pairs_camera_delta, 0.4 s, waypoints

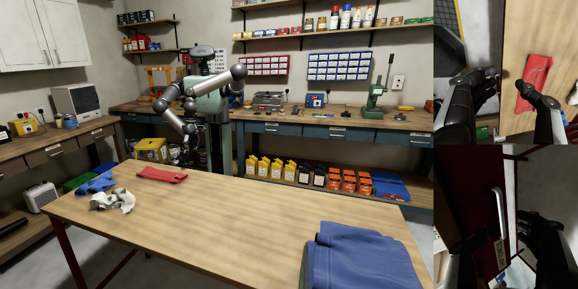R -271 196 1477, -30 83 -47, 28 55 79, 39, tips 0 -29 145, 23 27 147, 0 28 147, -23 27 147. L -153 23 1303, -3 98 19, -42 16 -89, 34, tips 0 26 145, 23 -25 147, 0 -25 147, -23 -25 147. Base. Camera 1463, -5 -93 -37

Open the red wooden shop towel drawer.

R: position x=-6 y=+5 z=-5 grip=-11 thumb thumb_x=+0 thumb_y=+5 thumb_z=+0 index index_x=+0 index_y=-5 index_z=+0 middle middle_x=+0 middle_y=-4 middle_z=+0 ring ring_x=+0 ring_y=-5 ring_z=+0 | L: position x=+0 y=+0 z=+0 grip=+1 thumb thumb_x=+0 thumb_y=+0 thumb_z=+0 index index_x=+0 index_y=+0 index_z=+0 middle middle_x=+0 middle_y=+0 middle_z=+0 ring ring_x=+0 ring_y=+0 ring_z=+0 | base forward=+0 left=+0 turn_left=+0.0
